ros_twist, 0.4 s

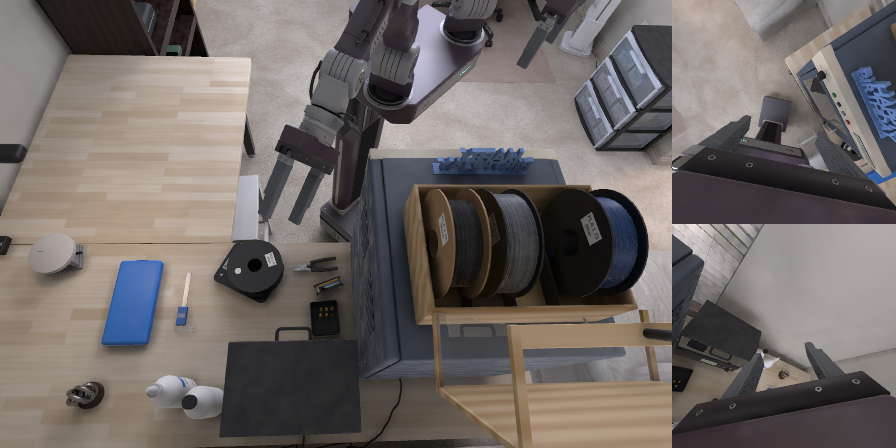R 230 -741 1515, 24 -82 -52, -22 -57 79, 71. L 341 -51 1540, 0 0 -100, 0 -100 0, 110. Camera 490 -910 2093, -28 34 -90, 72 69 4

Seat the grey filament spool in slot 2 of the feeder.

right_twist: {linear: {x: 0.133, y: 0.188, z: 0.134}, angular: {x: 0.16, y: -0.46, z: -0.05}}
right_gripper: {position: 0.071}
left_twist: {linear: {x: 0.000, y: 0.000, z: -0.001}, angular: {x: 0.00, y: 0.00, z: 0.00}}
left_gripper: {position: 0.110}
